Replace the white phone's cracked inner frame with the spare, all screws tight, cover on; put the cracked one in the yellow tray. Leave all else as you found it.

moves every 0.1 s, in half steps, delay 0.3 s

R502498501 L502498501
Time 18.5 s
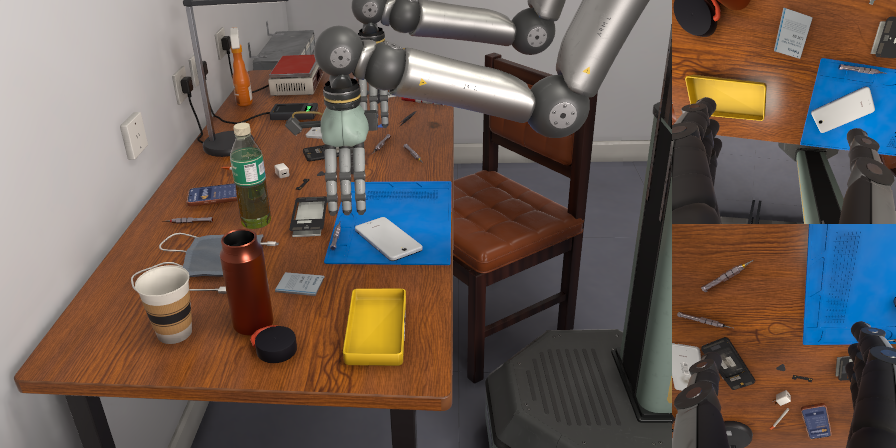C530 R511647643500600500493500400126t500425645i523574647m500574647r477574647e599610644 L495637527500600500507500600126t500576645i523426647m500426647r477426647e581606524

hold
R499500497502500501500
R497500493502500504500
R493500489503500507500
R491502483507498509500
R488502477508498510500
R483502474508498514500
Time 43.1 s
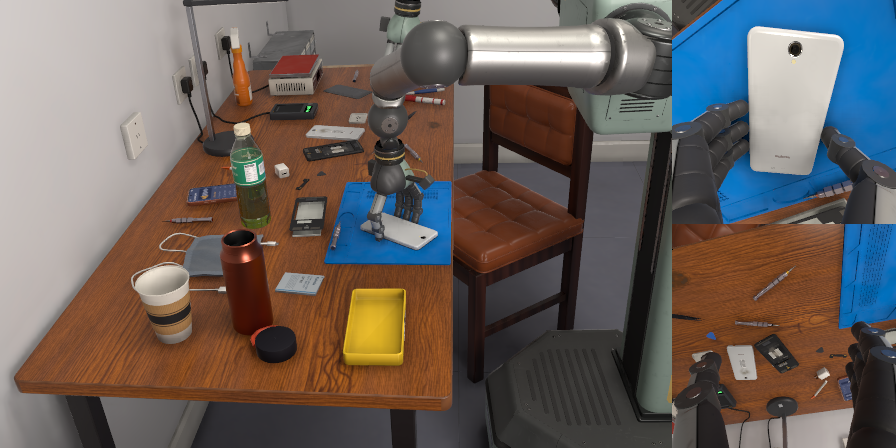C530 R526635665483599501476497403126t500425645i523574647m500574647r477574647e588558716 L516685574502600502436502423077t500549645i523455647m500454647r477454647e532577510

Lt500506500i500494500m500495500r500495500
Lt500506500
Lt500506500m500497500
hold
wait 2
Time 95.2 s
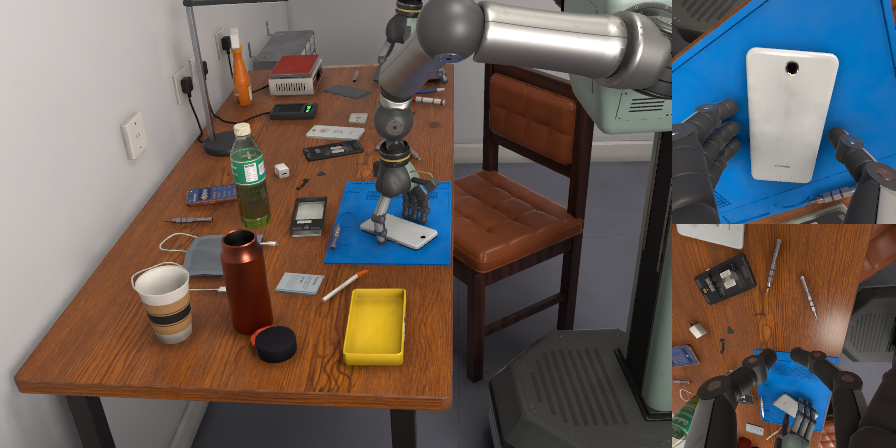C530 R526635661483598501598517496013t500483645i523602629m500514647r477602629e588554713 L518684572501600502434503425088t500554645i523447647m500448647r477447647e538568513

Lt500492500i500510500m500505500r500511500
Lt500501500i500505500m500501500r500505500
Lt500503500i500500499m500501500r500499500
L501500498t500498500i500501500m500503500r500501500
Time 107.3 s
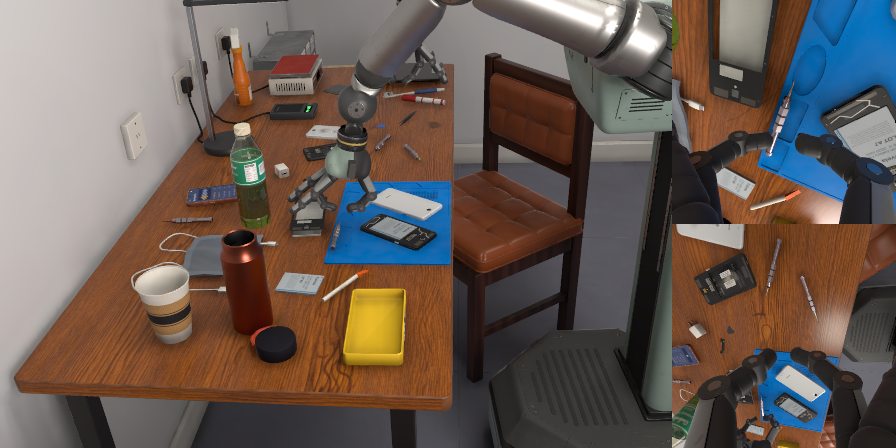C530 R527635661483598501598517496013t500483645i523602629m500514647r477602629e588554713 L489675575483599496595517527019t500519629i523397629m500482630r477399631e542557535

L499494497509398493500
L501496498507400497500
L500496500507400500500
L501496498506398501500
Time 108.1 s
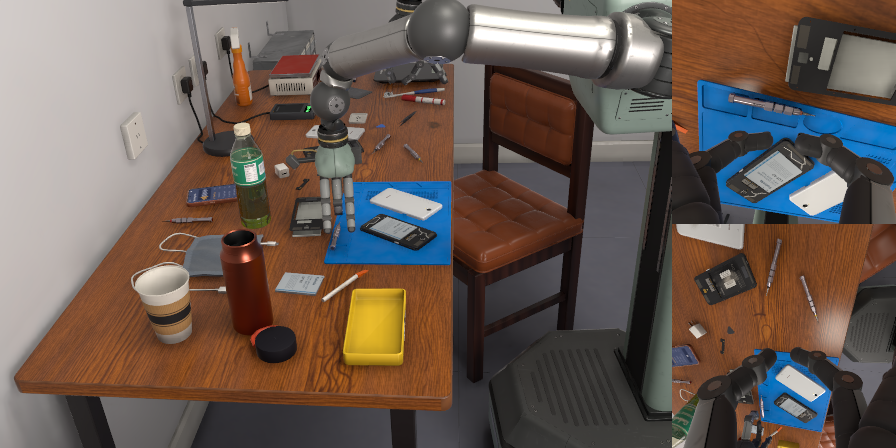C530 R526635661483598501598517496013t500483645i523602629m500514647r477602629e588554713 L488674575500600499477501597019t500519629i523397629m500482630r477399631e536575525

L501498498502400501500e499504506
L500496500500400500500e500500507
L500498500500398500500e499506509
L500500500502398501500e499502509
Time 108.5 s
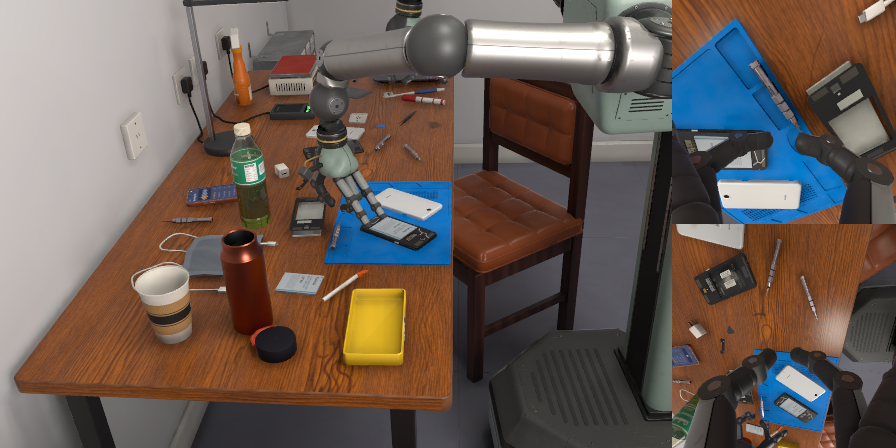C530 R526635661483598501598517496013t500483645i523602629m500514647r477602629e588554713 L487674576499600500416500555019t500519629i523397629m500482630r477399631e535578524

L501500498502406501500e499500509
L501498498500442500500
L501498498500478500500
hold
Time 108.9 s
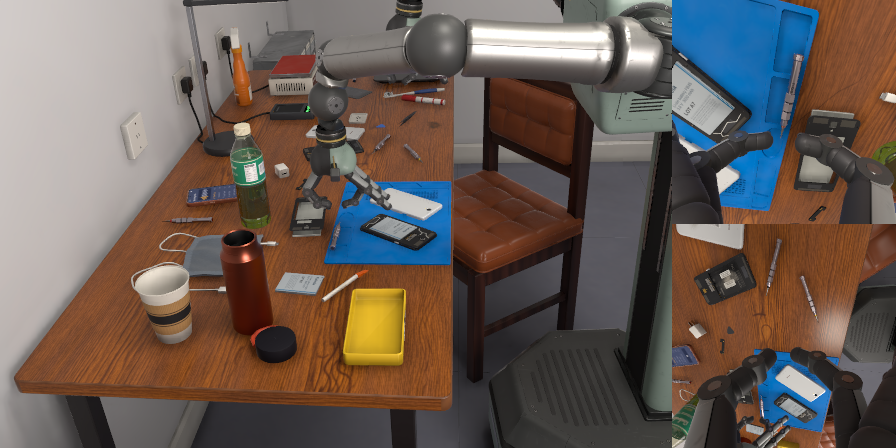C530 R526635661483598501598517496013t500483645i523602629m500514647r477602629e588554713 L487674576500600500403500475019t500519629i523397629m500482630r477399631e535578524

hold
hold
Le498516499
Le497530498
Le496540495
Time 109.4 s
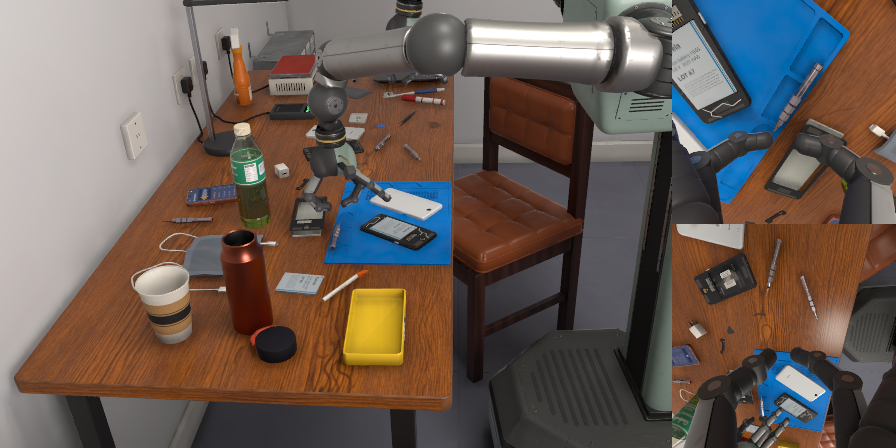C530 R526635661483598501598517496013t500483645i523602629m500514647r477602629e588554713 L487674576500600500406500466019t500519629i523397629m500482630r477399631e535578525

Le497540498
Le497538498
hold
hold
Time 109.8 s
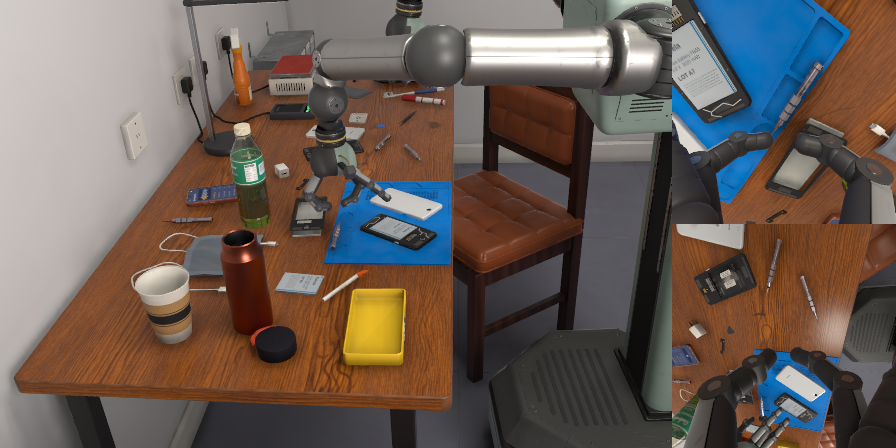C530 R526635661483598501598517496013t500483645i523602629m500514647r477602629e588554713 L487674576500600500406500466019t500519629i523397629m500482630r477399631e534585523

L503496499
hold
hold
L501500498502458501500e501486505
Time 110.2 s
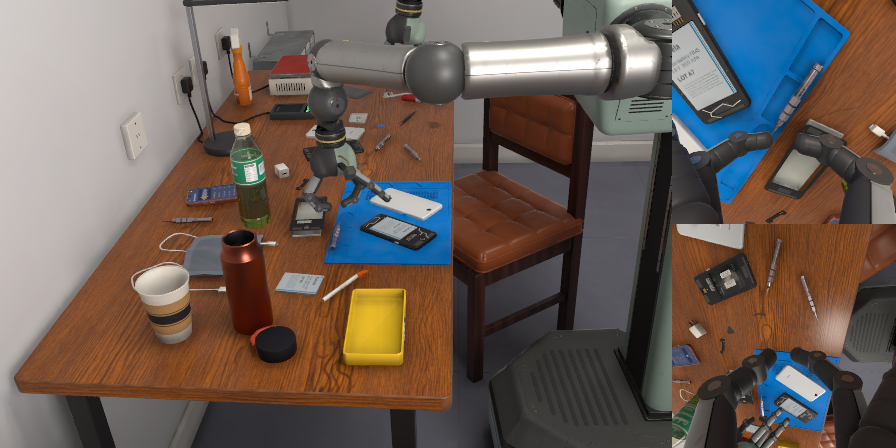C530 R526635661483598501598517496013t500483645i523602629m500514647r477602629e588554713 L487674576500600500406500466019t500519629i523397629m500482630r477399631e534588523

L500502500502416501500e501470510
L500502500502400501500e502462515
L503502499501398498500e503468514
L501496498503398499500e502476508
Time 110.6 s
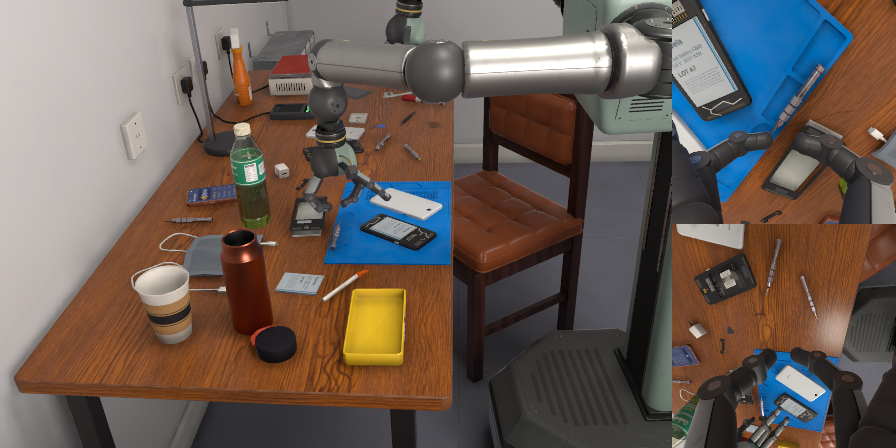C530 R526635661483598501598517496013t500483645i523602629m500514647r477602629e588553713 L486675576499600500421500439019t500519629i523397629m500482630r477399631e534584523

L501502498504400500500e501492503
L499504497504400500500
L501504498506398501500e499520483
L501504498508398502500e500512477
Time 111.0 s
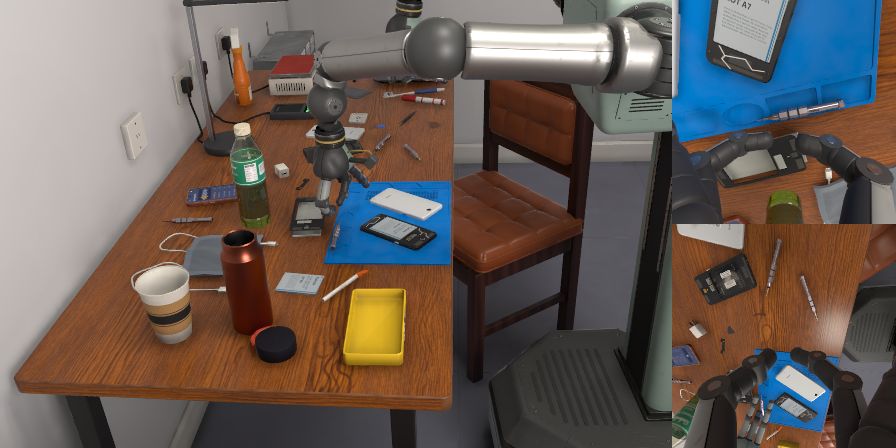C530 R526635661483598501598517496013t500483645i523602629m500514647r477602629e588554713 L486675576500600501475501403019t500519629i523397629m500482630r477399631e535579524

L501502498511398504500
L503502499511400509500e502518466
L504504498512400512500
L503504499510400518500
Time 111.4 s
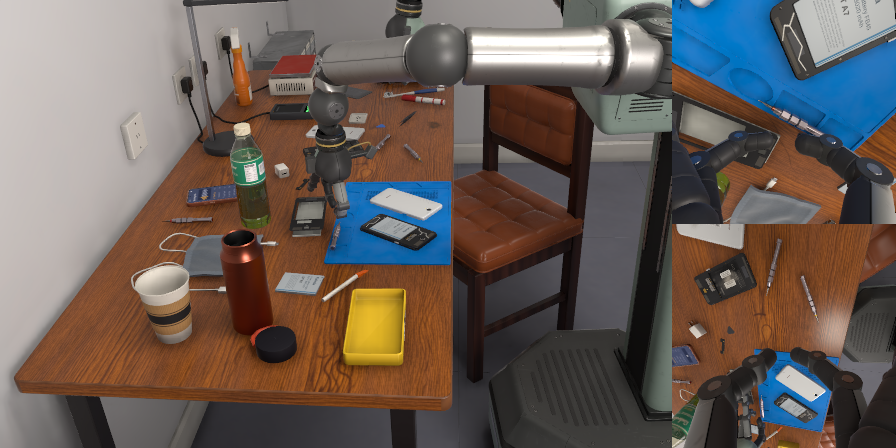C530 R526635661483598501598517496013t500483645i523602629m500514647r477602629e588554713 L486676577497600504550505413019t500519629i523397629m500482630r477399631e535583519

L503504499508406521500
L502500501507442516500
L501500498503478507500
L501498498
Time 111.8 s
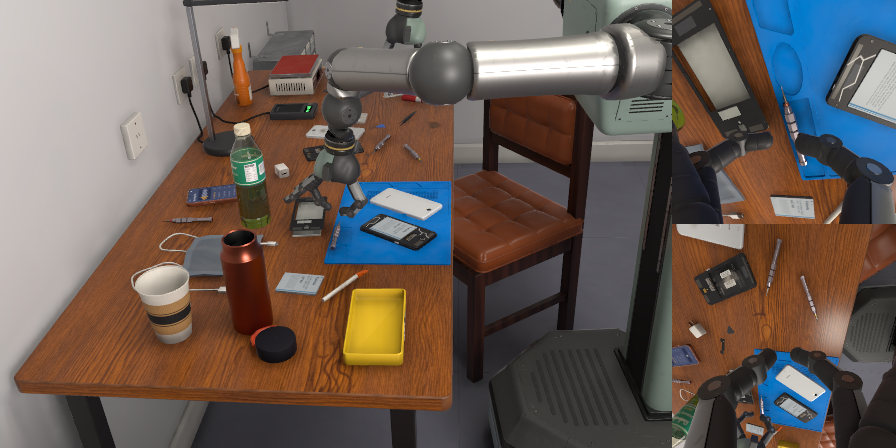C530 R526635661483598501598517496013t500483645i523602629m500514647r477602629e588554713 L486678577482598504594518471019t500519629i523397629m500482630r477399631e535588513

hold
L503502499
L504522500500500496500e497510510
L506538501e495518516
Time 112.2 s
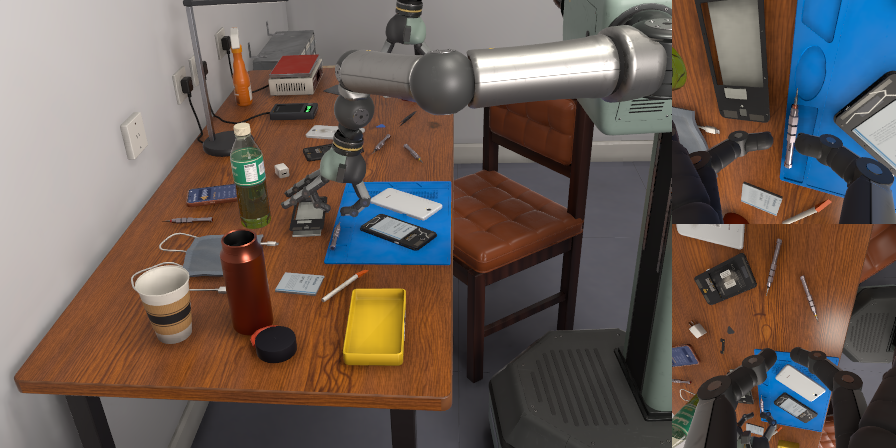C530 R526635661483598501598517496013t500483645i523602629m500514647r477602629e588554713 L486678577477597503597523488019t500519629i523397629m500482630r477399631e535589512

L504528500499502497500
hold
hold
L504498498
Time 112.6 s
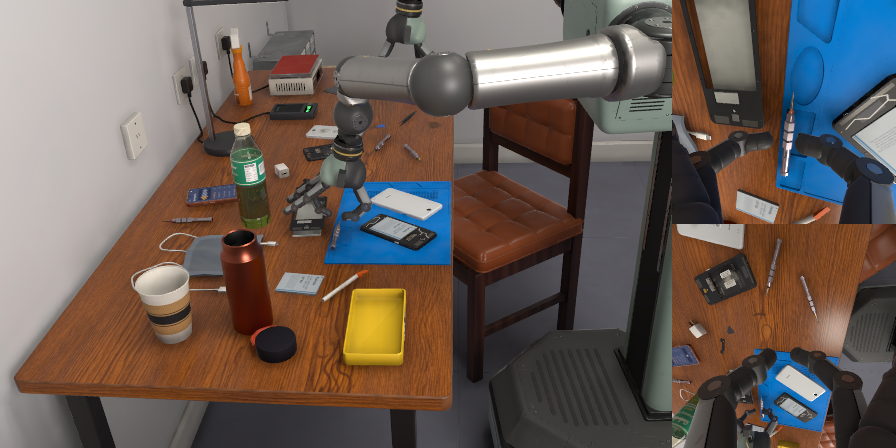C530 R526635661483598501598517496013t500483645i523602629m500514647r477602629e588554713 L486683577479598502597521488019t500519629i523397629m500482630r477399631e535591514

hold
hold
L501502498
L501506498
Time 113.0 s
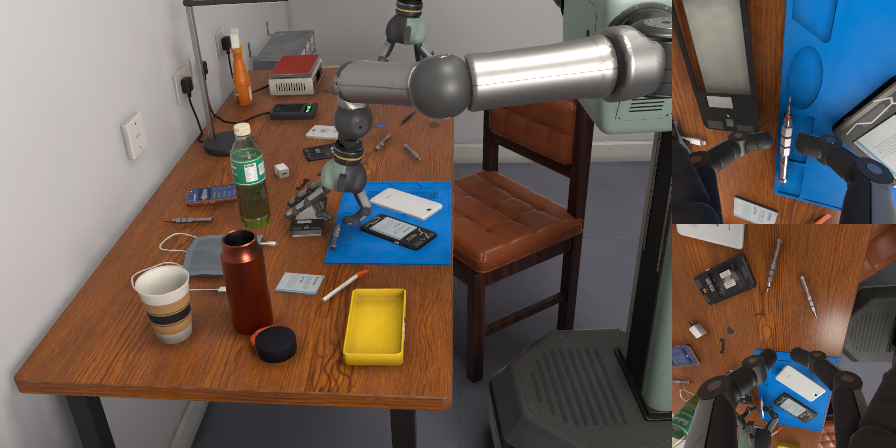C530 R526635661483598501598517496013t500483645i523602629m500514647r477602629e588554713 L487684577479598503597521487019t500519629i523397629m500482630r477399631e535591514

L501508498
L503508499
L503508499
L501508498500498500500
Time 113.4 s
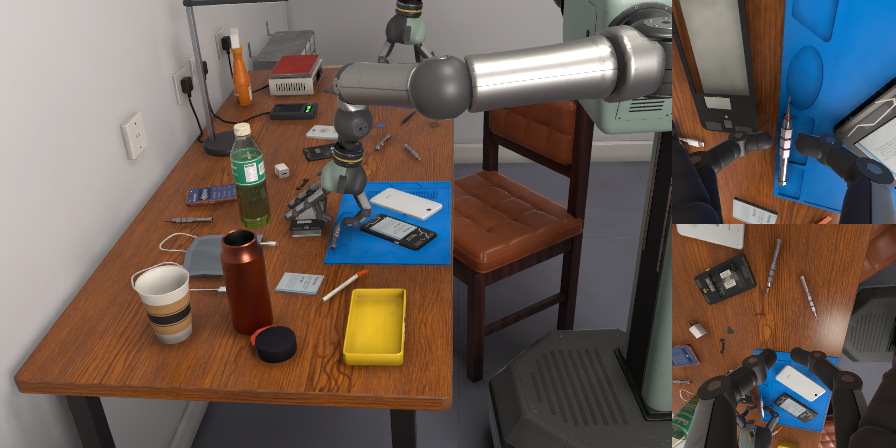C530 R526635661483598501598517496013t500483645i523602629m500514647r477602629e588554713 L486685577479598502597521487019t500519629i523397629m500482630r477399631e535592514

L501508498
L501506498
L502504497
hold
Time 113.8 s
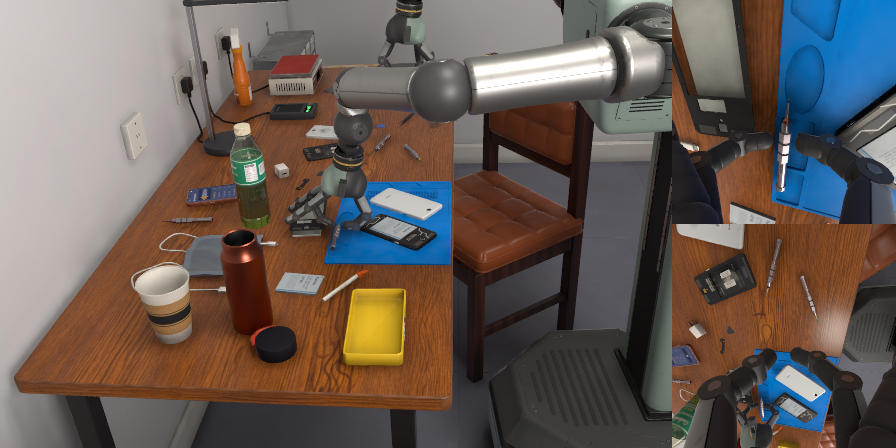C530 R526635661483598501598517496013t500483645i523602629m500514647r477602629e588554713 L486687577480598502597520488019t500519629i523397629m500482630r477399631e535593515

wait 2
Lt500497501m500503501r500499499
Lt500496501m500504501
Lt500496500m500505500
Lt500496500m500505500r500498498
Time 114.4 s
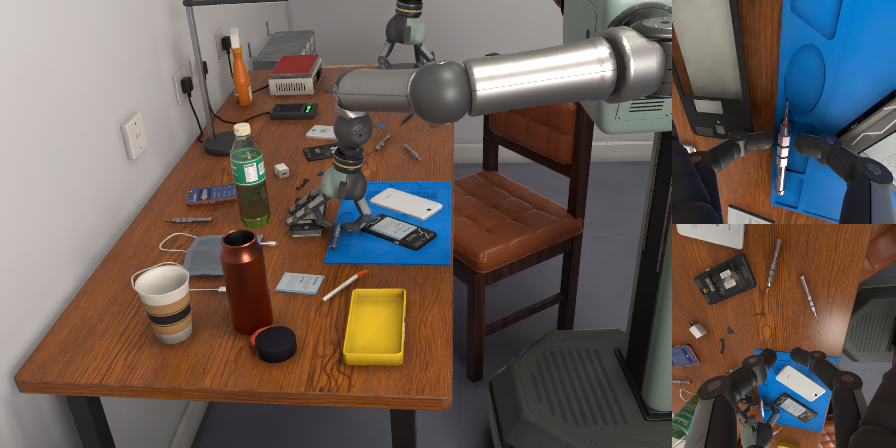C530 R526635661483598501598517496013t500483645i523602629m500514647r477602629e588554713 L486688577480598502597520488019t500519628i523397629m500482630r477399631e535593515

Lt500496500m500505500
Lm500505500
Lt500496500m500501500
Lt500500499i500501501m500502499
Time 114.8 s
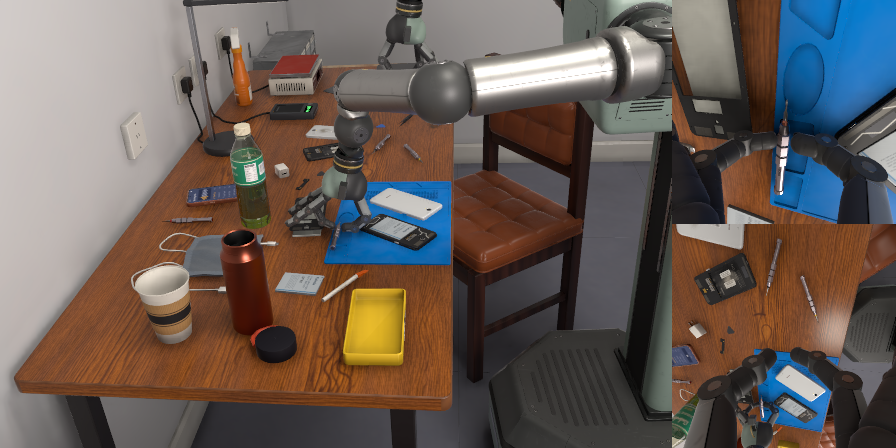C530 R526635661483598501598517496013t500483645i523602629m500514647r477602629e588554713 L486688577480598502597520488009t500515629i523397629m500488631r477400631e535594515

Lt500499498i500503503m500505497r500499499
Lt500499498i500506505m500507496r500502502
Lt500497498i500506505m500506497r500505504
Li500506505r500505504
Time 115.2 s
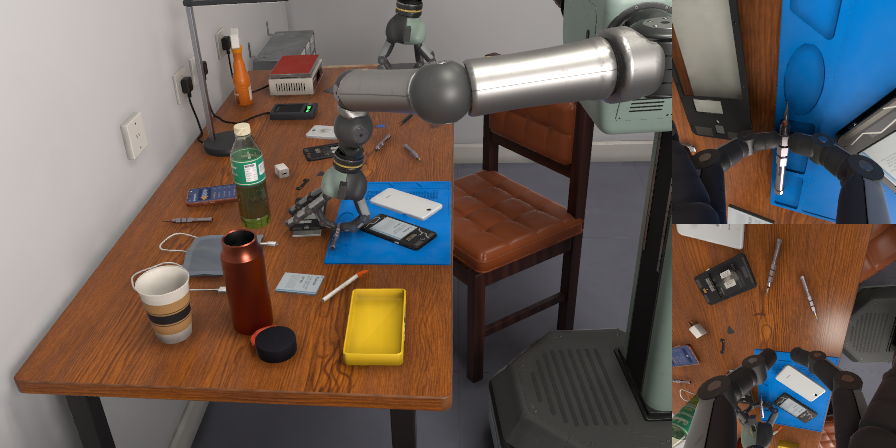C530 R526635661483598501598517496013t500483645i523602629m500514647r477602629e588554713 L486688577480598502597521488006t500513629i523398629m500489631r477400632e535594515

L503498499i500506505r500505504
Li500506505r500504503
hold
hold
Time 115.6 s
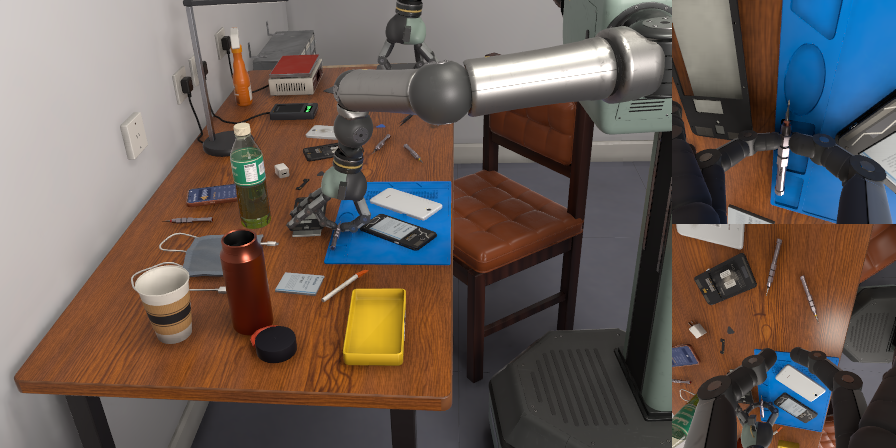C530 R526635661483598501598517496013t500483645i523602629m500514647r477602629e588554713 L486688577480598502597521488006t500514629i523404635m500490630r477405636e535594515

L501492498t500495497i500500499m500509496
L501484498t500493496i500500499m500511494
L501480498i500501501m500512493
L501482498t500491495i500507504m500513492r500501501
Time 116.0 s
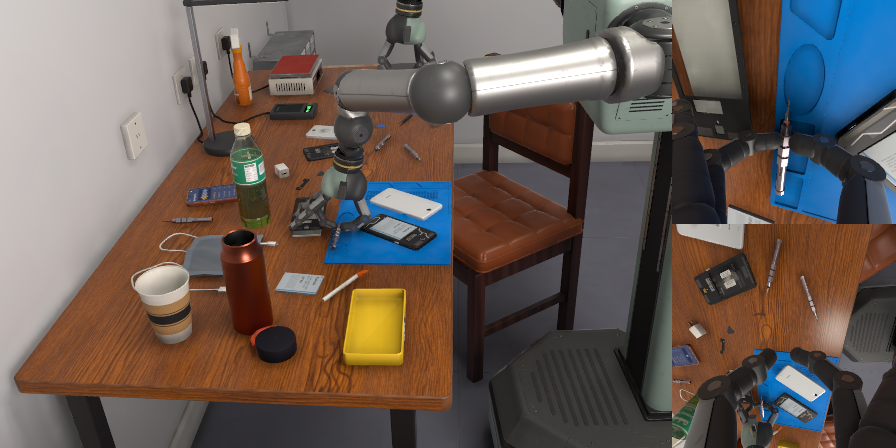C530 R526635661483598501598517496013t500483645i523602629m500514647r477602629e588554713 L486688577480598502597520488006t500514629i523409639m500490630r477408638e535593515

L501482498i500507504r500502501
L501482498t500490494i500501500m500514491
L501482498
L501484498
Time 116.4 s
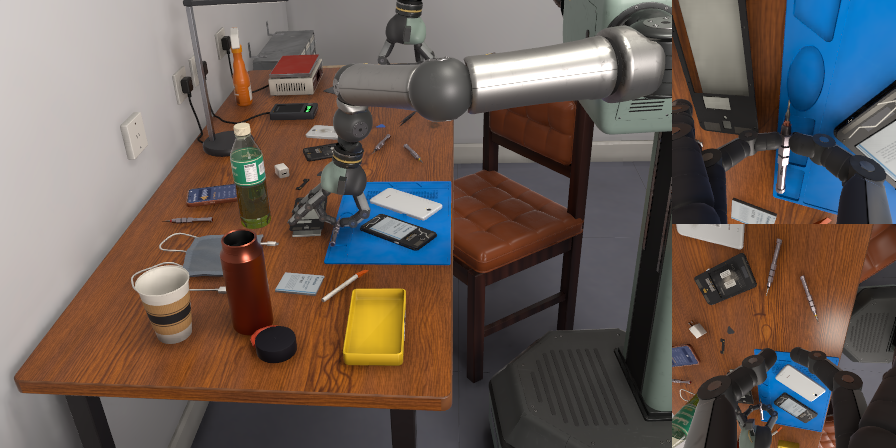C530 R526635661483598501598517496013t500483645i523602629m500514647r477602629e588554713 L486684577480598502597521488005t500513629i523412641m500491631r477408638e535591514

L503488499i500494496r500497498
hold
hold
hold
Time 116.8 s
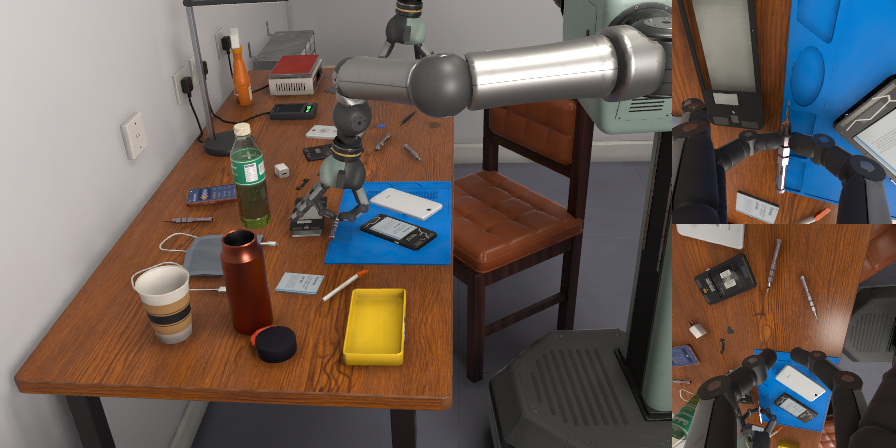C530 R526635661483598501598517496013t500483645i523602629m500514647r477602629e588554713 L486681577480598502597521488005t500513629i523416643m500490631r477415642e535590514

Rt500498501m500503501
Rt500483505m500518505
Rt500464506m500539505
Rt500449500m500551500
Rt500458496m500542495
Rt500471494m500525494
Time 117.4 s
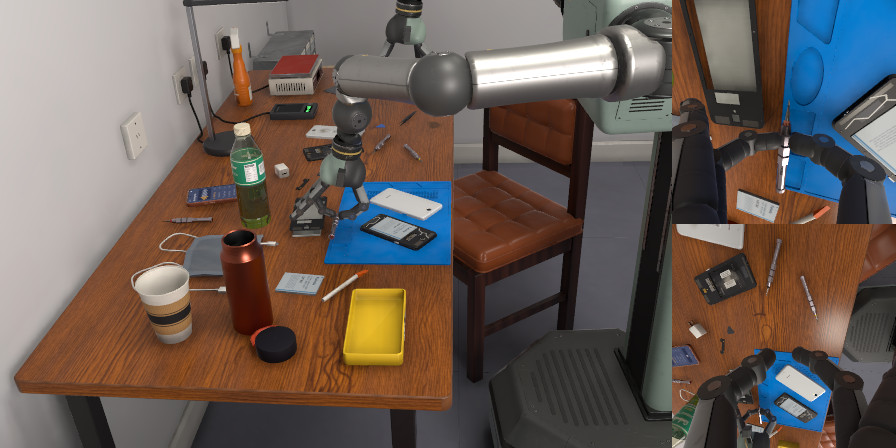C530 R526635661483598501598517496031t500476648i523602629m500524650r477602629e588554713 L486681577480598502597521488005t500513629i523415643m500490631r477414642e535590514

Rt500484495
hold
hold
Rt500501499m500497500 L509480501496520500500
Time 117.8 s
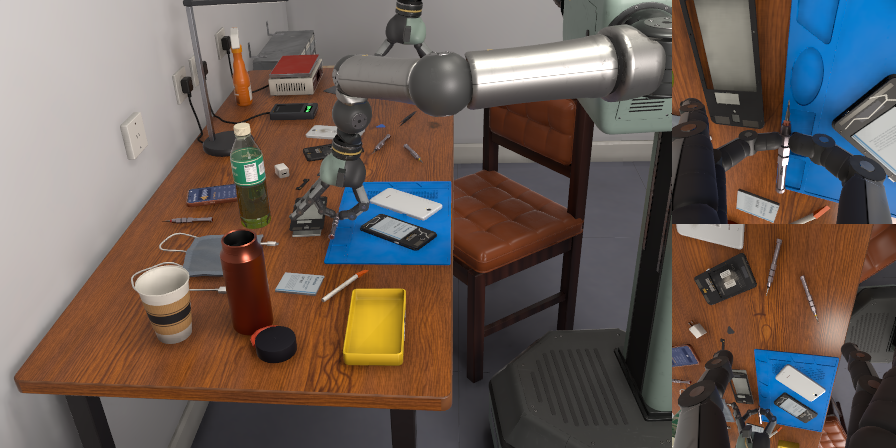C530 R526635661483598501598517496124t500430647i523602629m500572648r477602629e588554713 L486681577480598502597521488005t500513629i523415643m500490631r477414642e535590514

Rt500506500m500493500 L519464504490540501500e501466503
Rt500509500m500490500 L523456504487548502500e501450510
Rt500510500m500490500 L525456505486548501500e503442514
Rt500509499m500490499 L524456507487548502500e505448512
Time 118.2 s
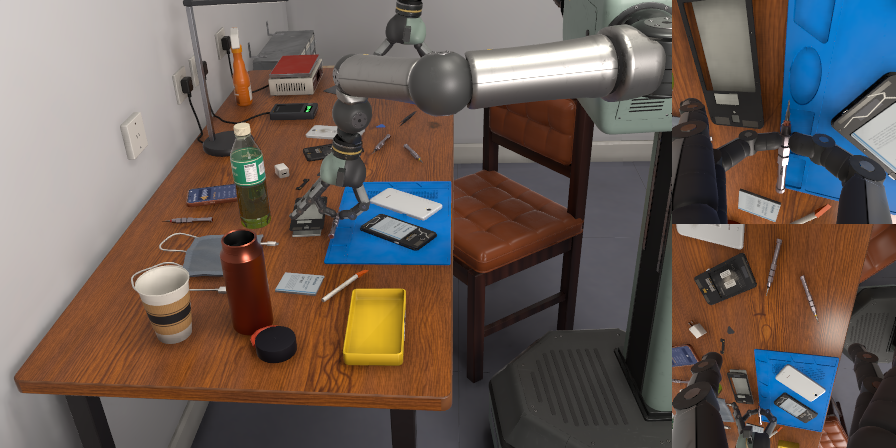C530 R526635661483598501598517496126t500427645i523602629m500571647r477602629e588554713 L487678578480598502595520478005t500513629i523415643m500490631r477414642e535586514

Rt500508499m500490499 L523458504488546505500e506458506
Rt500506500m500490500 L521458503488546505500e507462500
R502496492499496502500t500506500m500490500 L523458504488546505500e507464500
R502490466492480509500t500507500m500489498 L523458504489546507500e509464496
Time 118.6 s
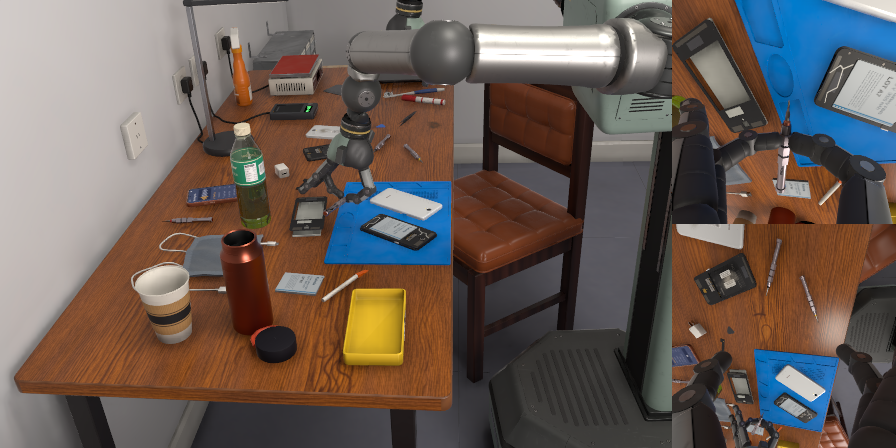C530 R526635661483598501598517496099t500439645i523602629m500556646r477602629e588554713 L493668579478597500578518440005t500513629i523415643m500490631r477414642e536575515

R502482438484462516500t500508499m500488493 L523458504490546508500
R503478425480452518500t500509500m500488489e519514516 L525462505489550510500
R502478422478450517500t500509499m500489487 L526466506491552511500
R501478424476452516500t500509496m500490490 L526470504491550511500
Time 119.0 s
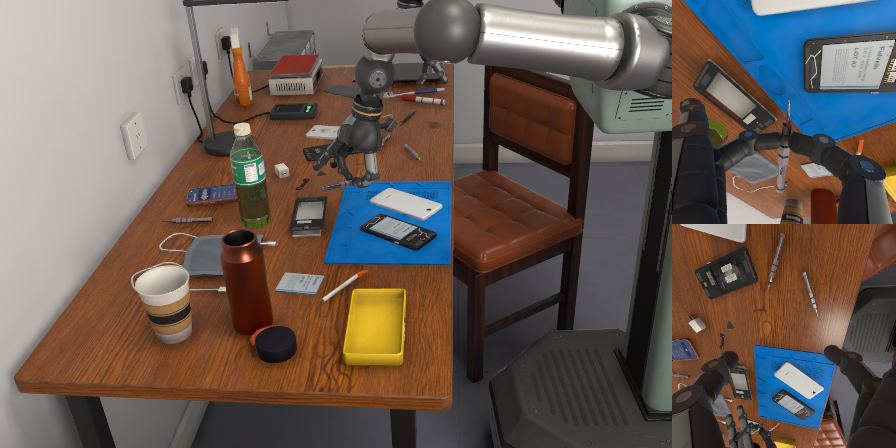C530 R526634656479598495597522505082t500445645i523602629m500545645r477602629e590556715 L496660580473596500555515418005t500513629i523415643m500490631r477414642e538567514

R499478423475452515500t500509493m500491495 L524470503493550512500
R499478423473450514500t500509490m500491498 L525472505495552513500
R498478425472450511500t500509488m500495500 L525470505496552514500
R498480425472452509500t500509490m500496500e483512497 L526470504497550512500
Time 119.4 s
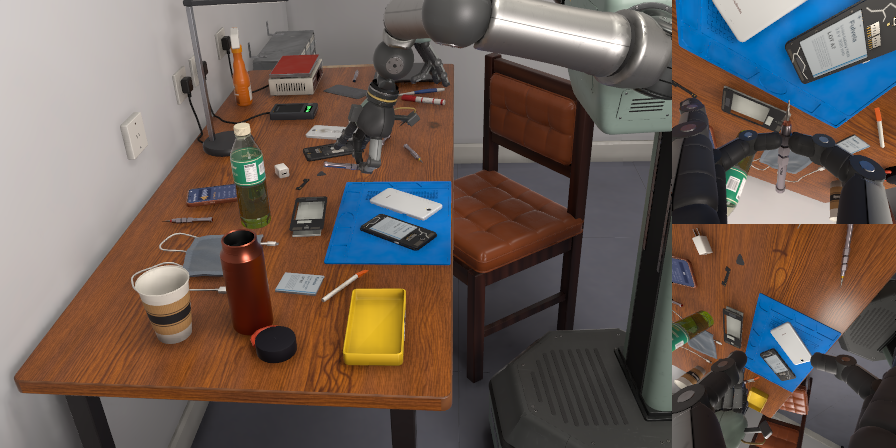C530 R526629639473592470586537535057t500455643i523602629m500530631r477602629e593560718 L501653582466594505519512403005t500513629i523415643m500490631r477414642e541561509

R499480423471452506500t500509494e474506489 L524470503499552513500
R498480425472452504500t500507498 L524472503501552514500
R496482428473456503500t500506500 L524470503501552514500
R498498445481472500500t500506500 L524470503502550513500
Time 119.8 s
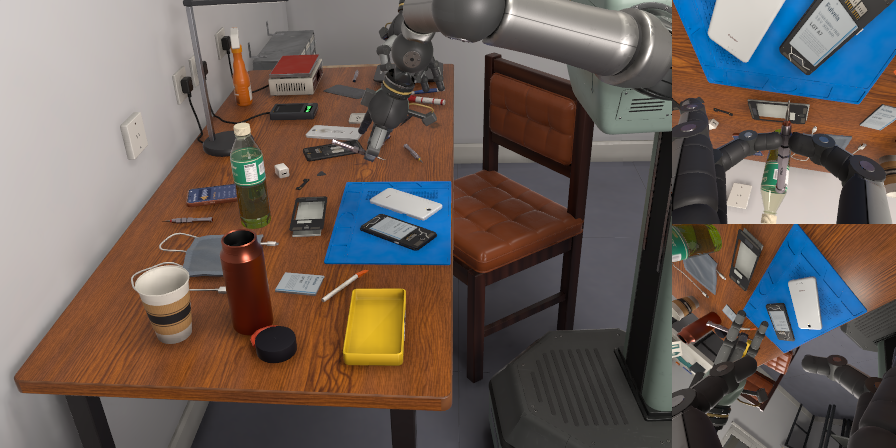C530 R525625623482581444566552554038t500468630i523602629m500523631r477602629e590563718 L506647584461591517479510403005t500513629i523415643m500490631r477414642e544558500

R501516463t500506499i500498502m500496498r500498502 L526474504503552514500
R504522474t500501500i500501500m500499500r500501500 L526486504506554513500
R504520477t500499500 L526500504508558514500
R502512485t500500501m500502501 L526508504509560512500
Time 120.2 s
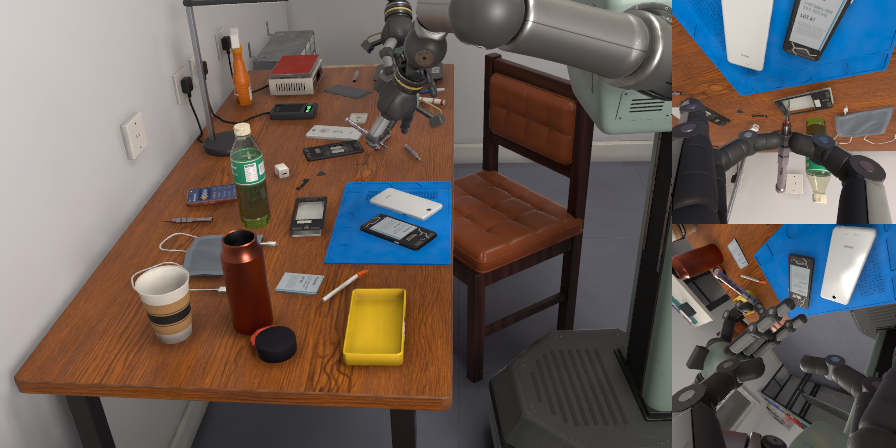C530 R524623609498571430549562561030t500475629i523602629m500522631r477602629e582564714 L511641585462586534442507419005t500513629i523415643m500490631r477414642e549559488

L525510505512560512500
Rt500501500m500501500 L525510505513560510500e520538458
L525510505513558510500e515530471
L524508507514560508500e507528481
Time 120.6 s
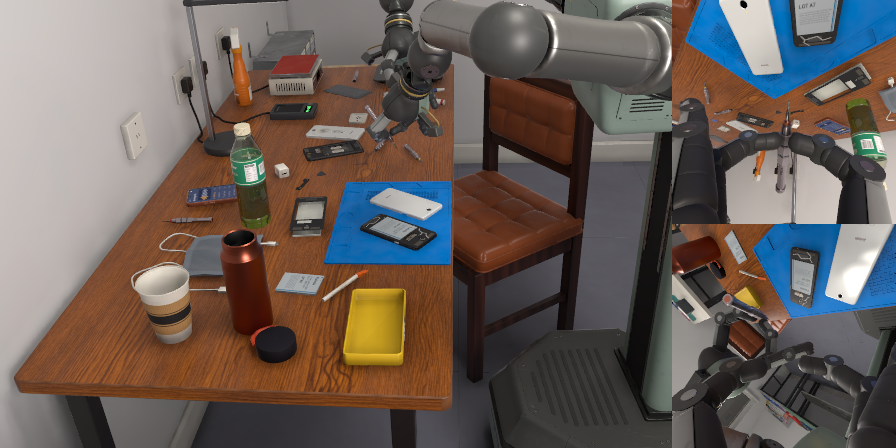C530 R524627605498571429550562561028t500476629i523603629m500522631r477603629e579565713 L518641587476579556410504456005t500513629i523415643m500490631r477413642e554569475

L522508506513556505500
L512504503510534503500
Li500496498m500514492
hold
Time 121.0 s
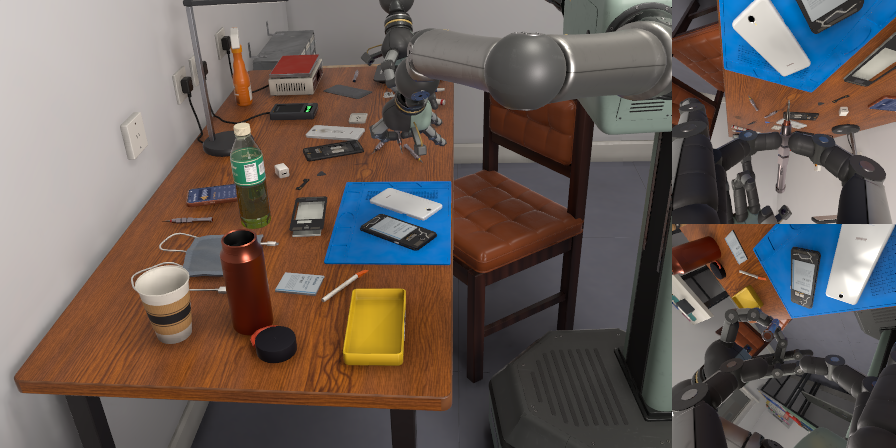C530 R524627605497571429550562561028t500476629i523603629m500522631r477603629e579565713 L523643588499572570400500498005t500513629i523415642m500490631r477413642e556574471

L503498499500500500500
L503498499
R501500498501498503500t500502500m500498500
R500504496502494508500t500501499i500499501r500499501 Li500501500
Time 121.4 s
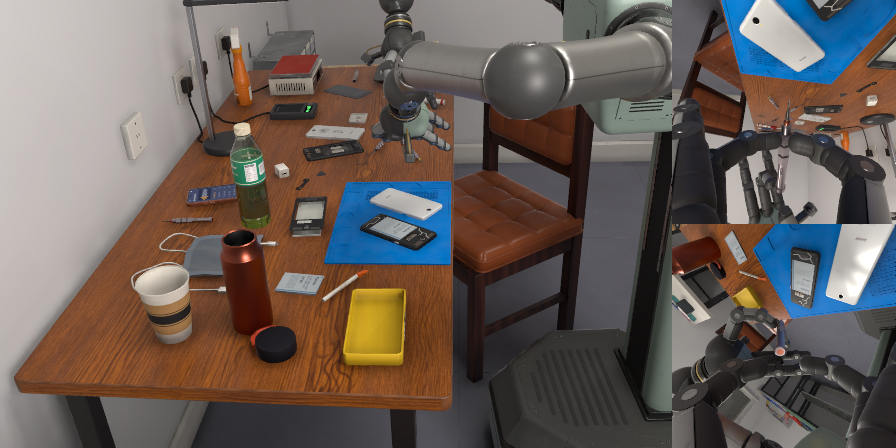C530 R524627605497571429550562561028t500476629i523603629m500522631r477603629e579565713 L523643588502570571400500503005t500513629i523412641m500490631r477413642e556575470

R501506491502490513500t500503499i500497502m500495498r500497502
R502508489500486516500t500502500i500499500m500498500r500499500 Li500502501
R503510488500486516500t500502499i500499500m500497499r500499500 Li500505503
R500514484501492510500t500500501i500502499m500500501r500502499
